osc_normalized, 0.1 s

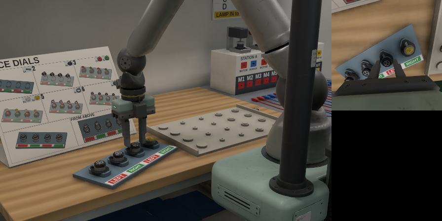R 405 231 54, -1 -1 -100, -5 -100 1, 37. Base. Camera -608 863 507, 77 -56 -29, -59 -81 0

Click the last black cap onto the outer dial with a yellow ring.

[0.011, -0.056, 0.053, 0.005, -0.004, -0.007, 0.34, 0.000, 0.000, 0.000]
